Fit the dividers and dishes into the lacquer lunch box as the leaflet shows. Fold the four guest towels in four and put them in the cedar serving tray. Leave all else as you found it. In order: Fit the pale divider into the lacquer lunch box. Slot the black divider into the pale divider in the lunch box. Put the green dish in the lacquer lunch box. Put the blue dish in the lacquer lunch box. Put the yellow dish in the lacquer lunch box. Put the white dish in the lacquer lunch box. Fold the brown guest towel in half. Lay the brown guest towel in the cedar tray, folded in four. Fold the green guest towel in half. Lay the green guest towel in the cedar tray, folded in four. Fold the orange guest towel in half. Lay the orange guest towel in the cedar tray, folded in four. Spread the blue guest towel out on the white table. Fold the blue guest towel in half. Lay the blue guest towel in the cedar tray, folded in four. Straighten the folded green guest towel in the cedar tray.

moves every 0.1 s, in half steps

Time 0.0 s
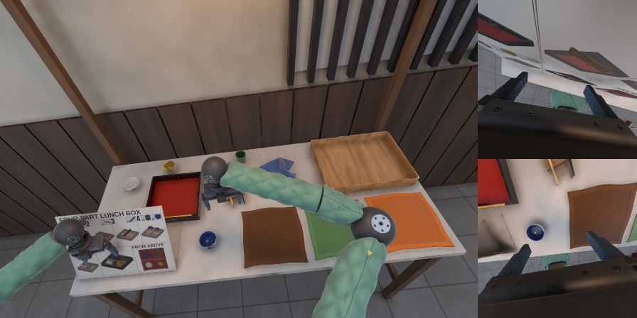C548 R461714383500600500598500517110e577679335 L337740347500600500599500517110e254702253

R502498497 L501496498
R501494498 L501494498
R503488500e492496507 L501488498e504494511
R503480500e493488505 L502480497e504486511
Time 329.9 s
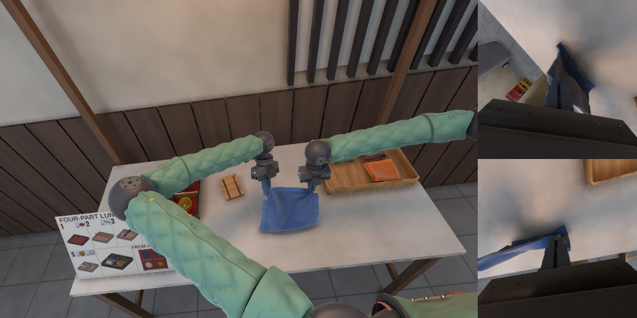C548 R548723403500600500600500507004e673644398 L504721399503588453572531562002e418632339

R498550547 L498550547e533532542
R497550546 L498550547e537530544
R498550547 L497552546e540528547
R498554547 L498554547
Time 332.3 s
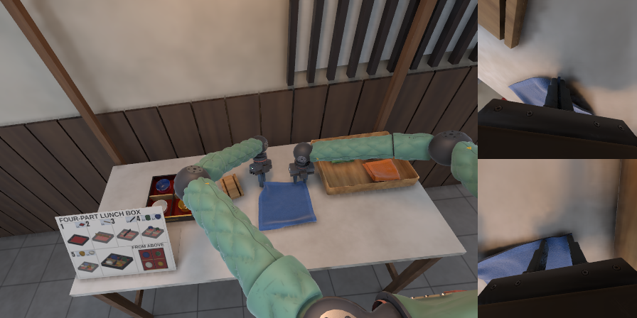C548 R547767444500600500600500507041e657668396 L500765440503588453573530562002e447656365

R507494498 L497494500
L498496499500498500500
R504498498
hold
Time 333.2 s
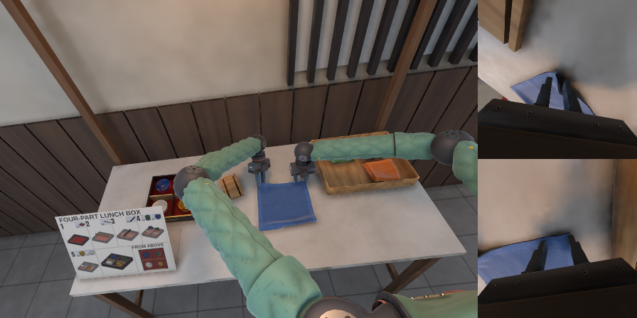C548 R548765444500600500600500506041e658667396 L498763442503588453573530562026e447656365

R504458498502502501500 L484462513505508497500
R504456495502508501500 L487458507509516495504
R504458495500512500500 L492458501513524493500e492482497
R502464494500514500500 L498464496516526490503e491484498
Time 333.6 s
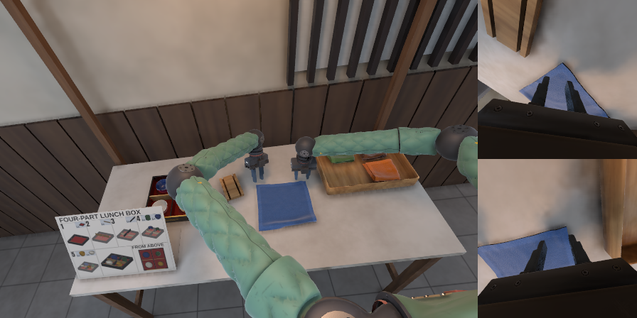C548 R548757444500600500600500500044e660663397 L495756443502591459582522553034e443651363

R502468491500514500500 L502466494516528490500
R503470490500516500503 L502468491516528490500
R503474490500518500500 L504474488513530490500
R501480488500520500500 L504478485510532490504
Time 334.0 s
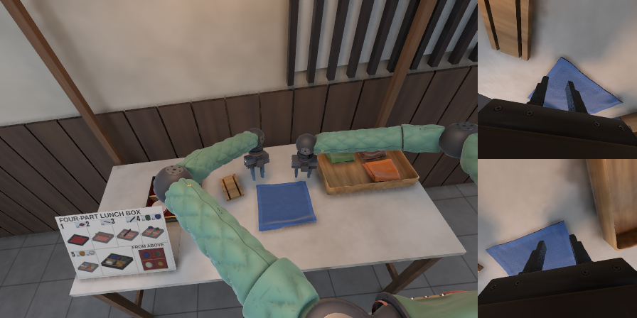C548 R548751442500600500599500487047e662660397 L496751441501595469593510536038e436646358

R501486488500522500500 L506482487509532492500
R501488488500522500500 L504486488508532493500
R501488488500524500500 L506488487505534494500
R503490487500524500500 L507490485505534494503e505500504
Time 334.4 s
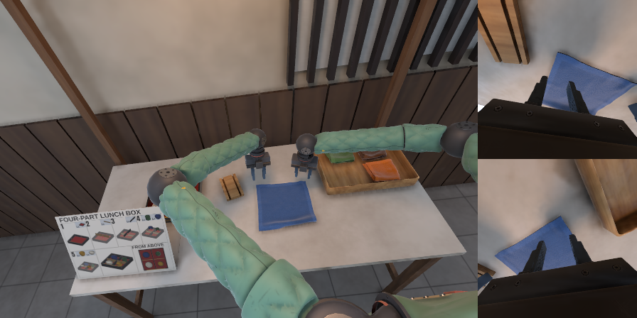C548 R548749440500600501595500470047e663660397 L496748439500596474599504512041e433645355

R503490487500524500500 L505490484505532494500
R501490486500522500503 L505490484507532495500
R501490486500524500500 L506490482508534493500
R501490486500524500500 L506490482506534492503
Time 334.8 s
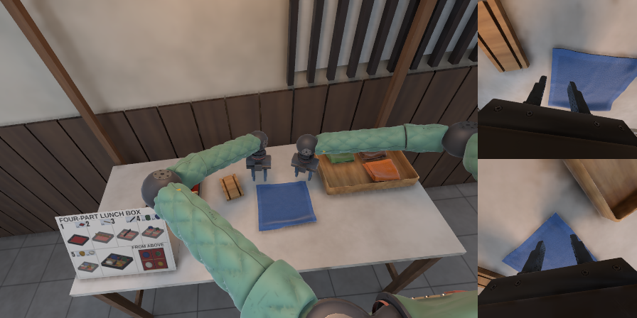C548 R548748437500600500589500454050e664660397 L497747436499598479599499488044e430644352

R501490486500524500500 L507490485505534494500
R501490486500524500500 L507490485505532494500
R501490486500524500500 L508490483505534494500e500500500
R502490484500524500500 L506490482508534493503
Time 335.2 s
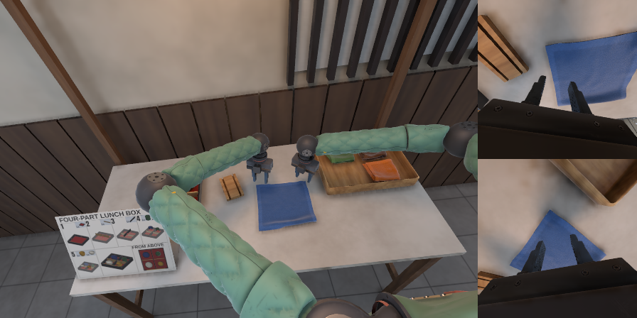C548 R548747435501600500579500439050e665660397 L498746433498599483593495463047e427643349

R504492485500522500500 L507490485508532493500
R504492485500522500500 L507490485505532494500
R501494486500524500500 L507492485505534494500
R501494486500524500503 L508494483505534494503
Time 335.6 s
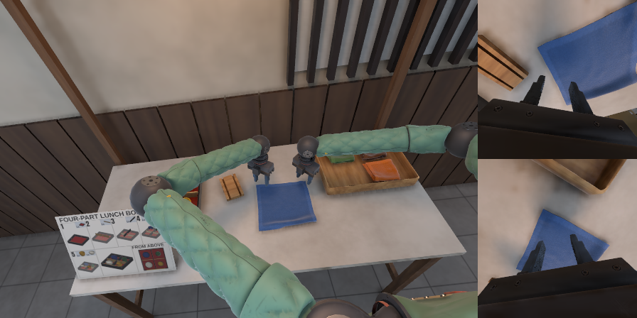C548 R548746432501600500567500426050e666660397 L499744430500599488581493441050e424642346

R501494483500524500500 L508494481507534495500e500502500
R501494483500526500500 L506494479505532497500
R502494481500526500500 L506494479504534498500
R502496478500526500500 L507498478504534498500
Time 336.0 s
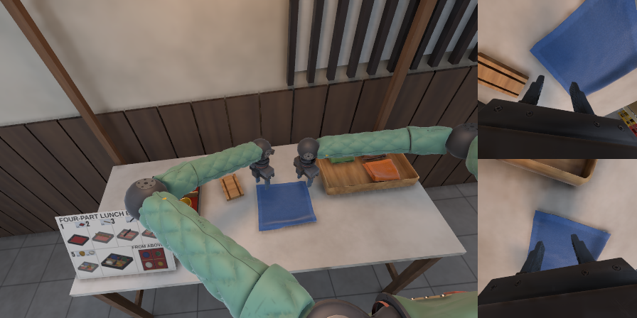C548 R548745429501600500552500415053e667661396 L500744426500600491563494423050e421641343

R500498477500526500500 L510500477504534498500
R500498480500526500500 L510500477504534498503
R500498480500526500500 L507500478506534499500e502504501
R502498478500526500503 L507500478506534499504
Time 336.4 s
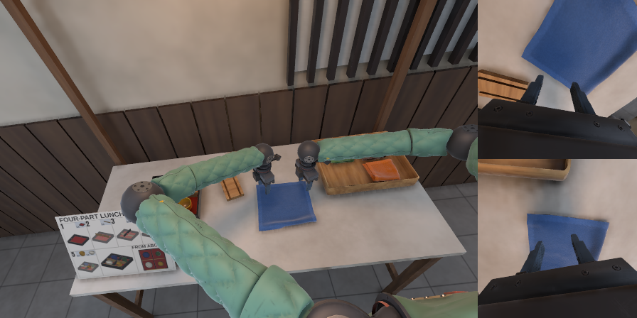C548 R547745424501600500535500406053e668663396 L502745422499600495541496409054e420641341

R502500478502526501500 L507500478504534498500
R502500478502526501500 L509502476504534498500
R502500478499528502500 L510502477506534499500
R500498480499526502500 L509500479504532498500e502502501
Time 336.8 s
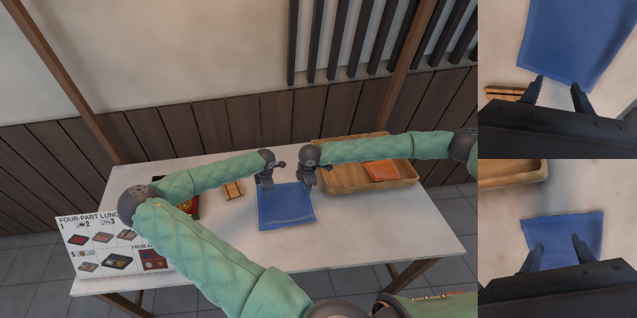C548 R547746420500600500515500401056e669665395 L503746417500600499517499402054e418642338

R501498486500520500500 L506500482503526500500e503498505
R501498488500514500500 L504498488503518500500
hold
hold
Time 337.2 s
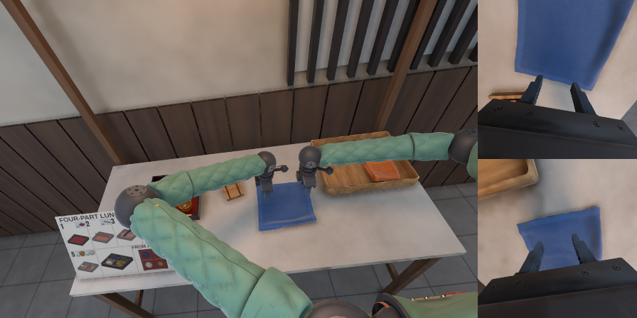C548 R547746419500600500507500400056e670666395 L504746416500600500507500400054e417641337

hold
hold
R501508496 L502508497
R499520494500502500500 L501520496500502500500
R497536490 L501536496500504500500
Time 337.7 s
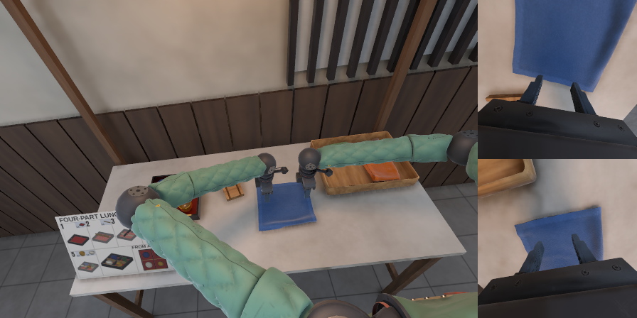C548 R547749418500600500506500400056e669667394 L503749415500600500506500400054e417642338

R496544492500504500500 L500544497500504500500
R495550491501504498500 L500548497500504500500
R496550489502504501500e477528494 L497548498
R496552489502504501500 L498550496502504501500
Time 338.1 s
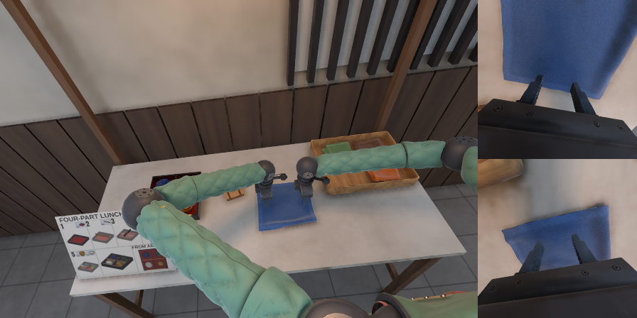C548 R545761416500600500503500400056e666673393 L503760415500600500503500400054e419647339

R501548493 L501548496
R499538494 L502538497
R501522498 L501522498500500500500e516514518
R501508498 L501510498
